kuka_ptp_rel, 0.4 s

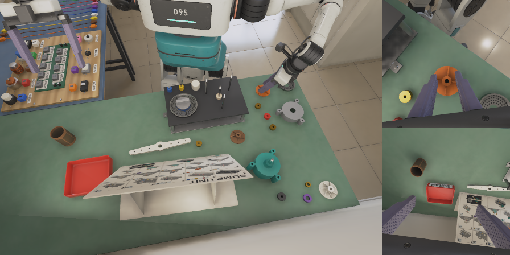R joints 151 75 -112 116 -72 91 -154, 418 -321 1124, 46 14 -88, -30 95 0, 128. L joints 93 121 -106 139 -81 85 -98, 156 359 828, -15 -32 -94, -91 42 0, 37. Torso joints 302. Base. Camera 769 166 1572, -43 -11 -90, -18 98 -3

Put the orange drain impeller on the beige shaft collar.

L: PTP_REL {A1 0.01, A2 0.21, A3 0.00, A4 0.04, A5 0.01, A6 -0.10, A7 -0.19}
L: GRIP(0.2)
